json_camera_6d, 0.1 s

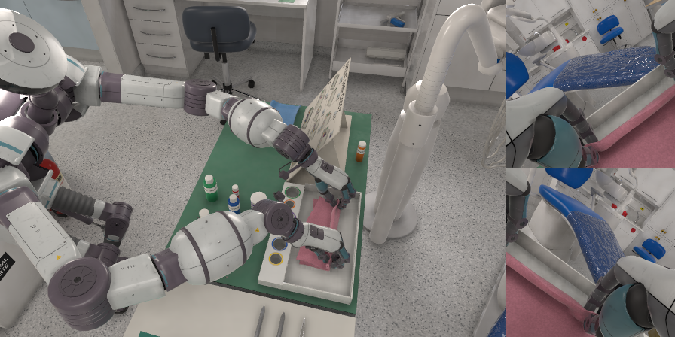R 207 256 1069, 20 70 69, 96 -2 -26, 1, tips 22 59 151, 30 80 154, 6 80 153. L 259 107 1201, 21 71 67, -92 -9 39, 2, tips 23 -57 152, 30 -79 154, 5 -79 154. Base. Camera 999, -4 -69 -73
{"right": {"position": [0.207, 0.256, 1.069], "rotation": [0.166, -0.718, 0.676, 0.965, -0.024, -0.262], "gripper": 0.001, "thumb": [0.022, 0.059, 0.151], "index": [0.030, 0.080, 0.154], "middle": [0.006, 0.080, 0.153]}, "left": {"position": [0.259, 0.107, 1.201], "rotation": [-0.339, 0.696, -0.633, -0.916, -0.091, 0.390], "gripper": 0.002, "thumb": [0.023, -0.057, 0.152], "index": [0.030, -0.079, 0.154], "middle": [0.005, -0.079, 0.154]}, "base": [0.000, 0.000, 0.000]}

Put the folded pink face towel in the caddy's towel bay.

{"right": {"position": [0.209, 0.256, 1.068], "rotation": [0.166, -0.718, 0.676, 0.965, -0.023, -0.262], "gripper": 0.000, "thumb": [0.023, 0.065, 0.149], "index": [0.030, 0.072, 0.152], "middle": [0.006, 0.079, 0.153]}, "left": {"position": [0.262, 0.107, 1.201], "rotation": [-0.339, 0.697, -0.632, -0.916, -0.091, 0.391], "gripper": 0.000, "thumb": [0.023, -0.065, 0.149], "index": [0.030, -0.070, 0.152], "middle": [0.006, -0.076, 0.153]}, "base": [0.000, 0.000, 0.000]}
